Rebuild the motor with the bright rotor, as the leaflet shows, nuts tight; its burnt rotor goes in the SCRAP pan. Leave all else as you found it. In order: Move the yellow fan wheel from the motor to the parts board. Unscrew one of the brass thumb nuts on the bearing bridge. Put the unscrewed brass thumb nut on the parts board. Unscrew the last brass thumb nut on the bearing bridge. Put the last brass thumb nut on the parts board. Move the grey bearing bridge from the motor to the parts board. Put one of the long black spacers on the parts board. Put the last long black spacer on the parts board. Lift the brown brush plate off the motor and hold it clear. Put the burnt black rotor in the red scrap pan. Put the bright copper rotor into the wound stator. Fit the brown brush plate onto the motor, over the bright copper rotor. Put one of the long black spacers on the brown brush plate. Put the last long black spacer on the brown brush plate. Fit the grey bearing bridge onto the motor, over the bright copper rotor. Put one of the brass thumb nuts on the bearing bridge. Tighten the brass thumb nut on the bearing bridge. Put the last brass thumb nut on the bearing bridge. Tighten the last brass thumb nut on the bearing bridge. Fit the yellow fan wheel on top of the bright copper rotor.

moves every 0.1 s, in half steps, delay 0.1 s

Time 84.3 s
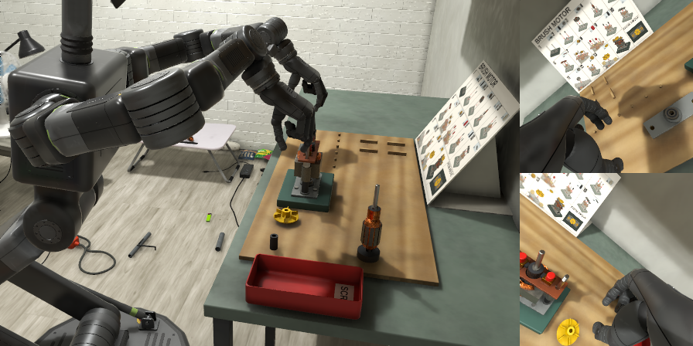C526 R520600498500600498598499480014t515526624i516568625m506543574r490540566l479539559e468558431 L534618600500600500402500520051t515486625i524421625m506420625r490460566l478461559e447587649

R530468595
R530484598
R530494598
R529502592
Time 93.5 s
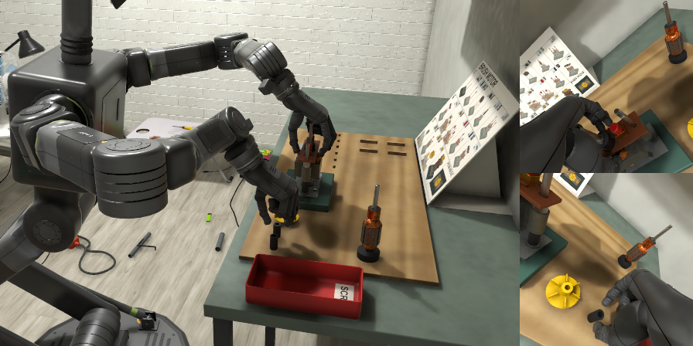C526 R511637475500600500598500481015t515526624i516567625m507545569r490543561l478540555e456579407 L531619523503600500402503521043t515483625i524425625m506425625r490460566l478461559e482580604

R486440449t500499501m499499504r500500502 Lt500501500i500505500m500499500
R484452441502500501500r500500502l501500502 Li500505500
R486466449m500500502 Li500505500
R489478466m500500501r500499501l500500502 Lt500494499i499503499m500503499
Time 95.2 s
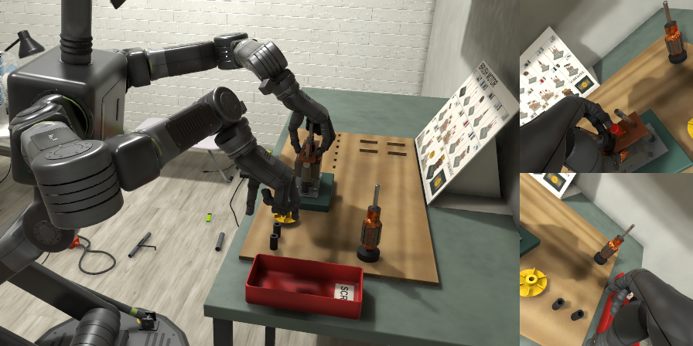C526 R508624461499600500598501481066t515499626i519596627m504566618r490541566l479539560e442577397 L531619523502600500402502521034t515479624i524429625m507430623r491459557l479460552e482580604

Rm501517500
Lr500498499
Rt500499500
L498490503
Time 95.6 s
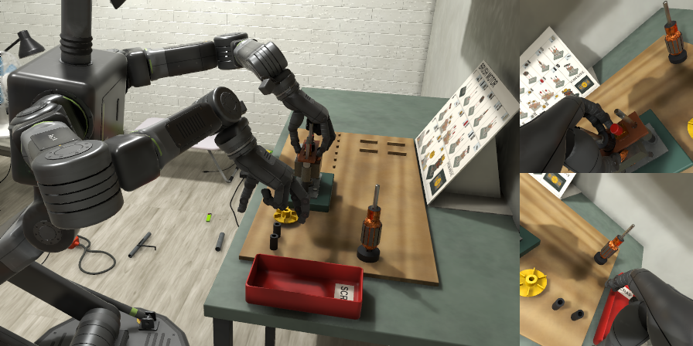C526 R508624461499600500598501481096t515488623i523602625m506606626r490541566l479539560e442577397 L531619523502600500402502521034t515479624i524429625m507430623r490458556l478459551e482580604

L498474503
R500492510t500511502i500496500m500495500 L499448502
R503482521t500512502i500491500m500489500 L497426501t502479495i499514497m499510498l500499500
R512468539t500511501i500492500m500489500e537474528 L496416502
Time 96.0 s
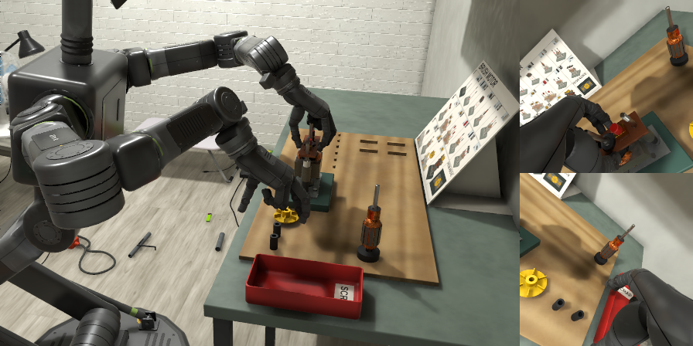C526 R508624461499600500598501481096t515490624i523601626m506605626r490541566l479539560e443577398 L531614523502600500402502520033t515478624i523430625m507430624r490457556l478459551e481578604

R519456561t500510500m501489500e552460545 L498412503e497478493
R525444577t500509500i500493499m501489500 L508426524e491464503
R529438585t500510500i500491500m500488500 L523452562e483474532
R530436588t500510500i500491500m500488500 L535472591e478492553
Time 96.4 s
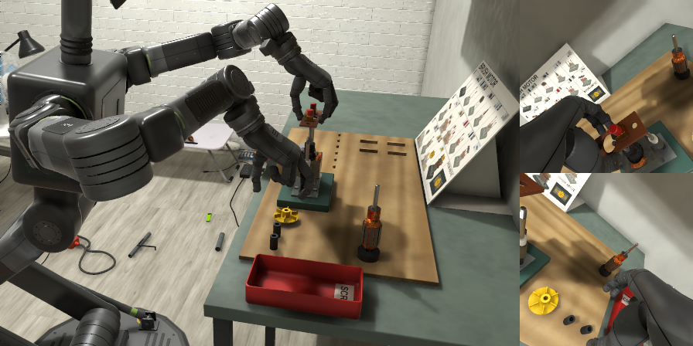C526 R512615473499600500598501481070t515505625i523591626m507590626r490541566l479539560e452569406 L531597525502600500402502521033t515479624i524432626m506431624r490457556l478458551e480571603

R527436591t500509500i500490500m500488500 L540492605
R527438588t500508500i500490500m500495500 L538504604
R530440588t500502500i500496500m500496500 L538520601
R532448592t500502500i500497500 L536536597
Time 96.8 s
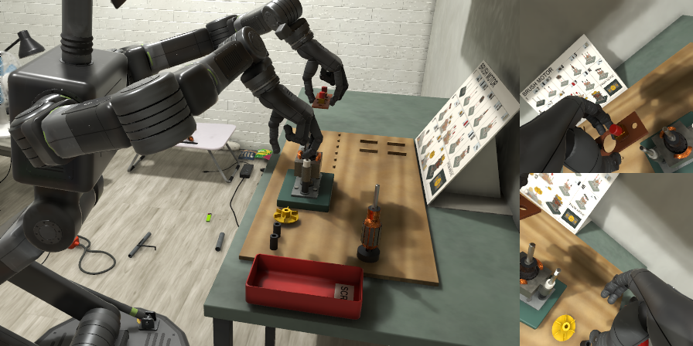C526 R519602491499600500598501480046t515516625i523578626m506576626r490541566l479539560e464560423 L540594545502600499402502521033t515479624i524432626m506431625r490457556l478458551e476572615

R532464599t500502499i500497499m500497499 L534554589
R532482599499500497500t501510498i500493498m500494498r500500498l500500498 L530568581e477536545
R531498593t500503500i500498500m500499500r500499500l501500500 L529578575
R524506575t500499500i500502500r500500501l500500501 L527580571t501484497i499508498m500506498
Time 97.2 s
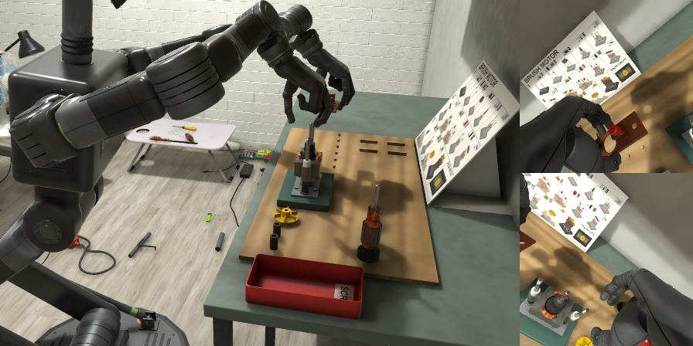C526 R526595512499600500598501480037t515520624i523573625m506573625r490541566l479539559e472555443 L548606564502600499402502521033t515479624i524432626m506431625r490457556l478458551e471580625

R517508550m500503501r500500501l500500501 L527580567
R509508526 L525578563
R502504508 L523576562
L518562551t501481496i498510498m500507498
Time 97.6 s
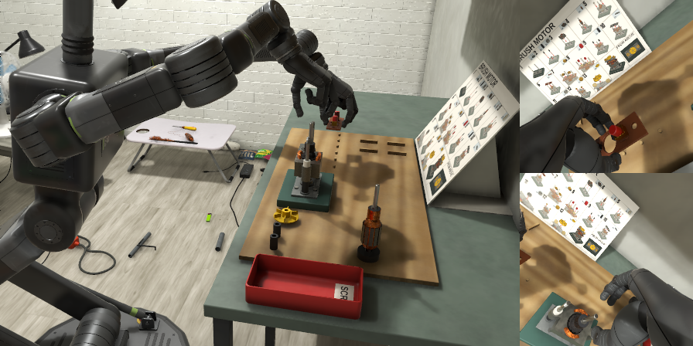C526 R531597524500600499598500480039t515520624i523574625m506574625r490540566l478539560e476556455 L554623579502600499402502521033t515479624i524432626m506431625r490457556l478458551e467589632

L512540535t501483497i498509498
L506522519t501484497m500506498
L503508507
Li499509498
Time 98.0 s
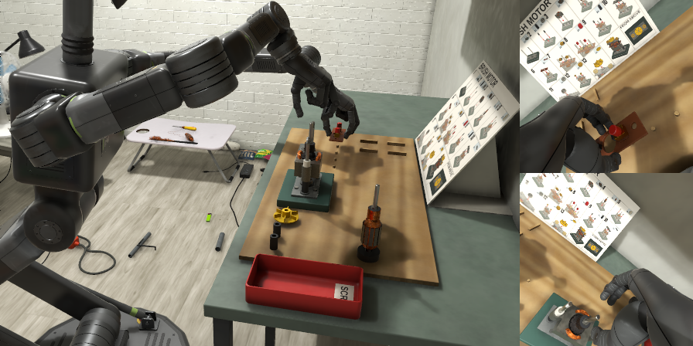C526 R531597525500600500598500480040t515519624i523574625m506574625r490540566l478539560e476556456 L558634588502600499402502521033t515479624i524431626m506431625r490457556l478458551e466594634

hold
hold
L497496498
hold
R498498496
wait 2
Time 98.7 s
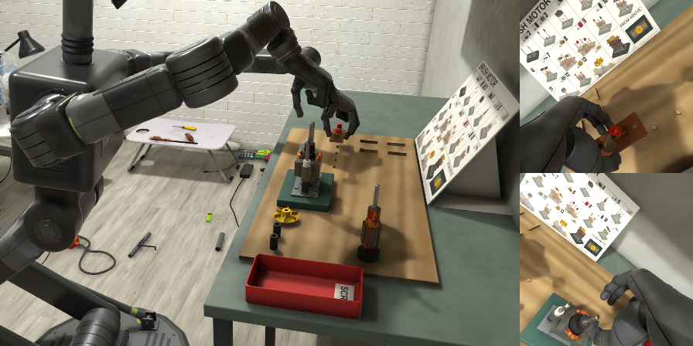C526 R531597524500600500598500480040t515519624i523574625m506574625r490540566l478539560e476556455 L558634588502600499402503521033t515479624i524431626m506431625r490457556l478458551e466594634

R498498496
hold
R497500498
R497510498500502500500
R497526498
R497548498
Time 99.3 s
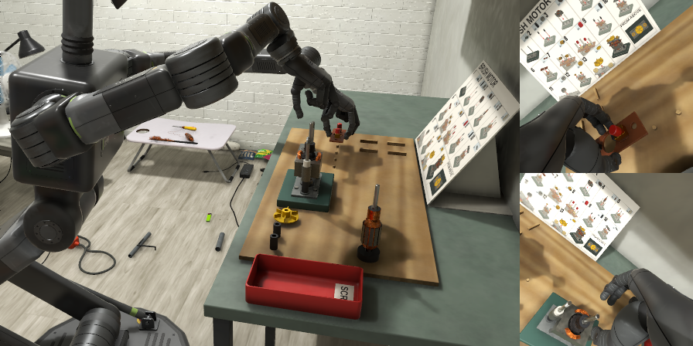C526 R531598524500600500598500480040t515519624i523574625m506574625r490540566l478539560e476556455 L558634588503600499402503521033t515479624i524431626m506431625r490457556l478458551e466594634

R498564496
R498562496
R497552498
R497536498 Lm500507497
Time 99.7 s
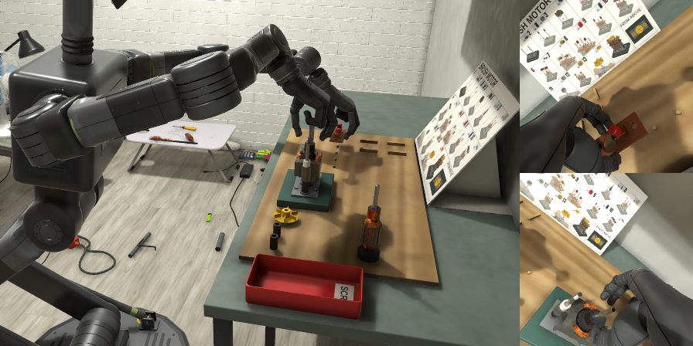C526 R531610524500600500598500479040t515519624i523574625m506574625r490540566l478539560e478562454 L558634588502600499402503521033t515479624i524431626m506431625r490457556l478458551e466594634

R498524499
R498508499
hold
R497498498
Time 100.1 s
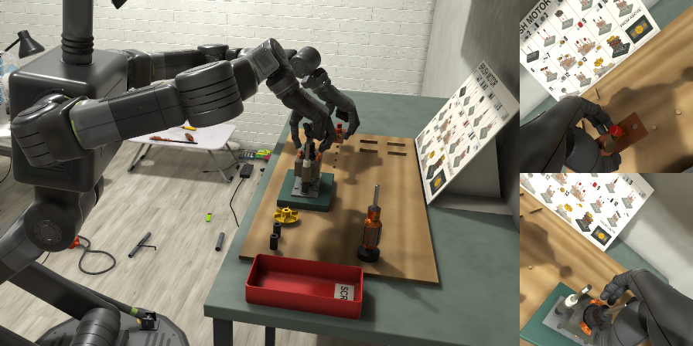C526 R531616524500600500598500479040t515519624i523574625m506574625r490540566l478539560e479564454 L558634588502600499402503521033t515479624i524431626m507431624r490457556l478458551e466594634

Rt500505500i500496500m500495500
hold
Rm500495500
Rt500504500i500496500m500495500
Rm500495500
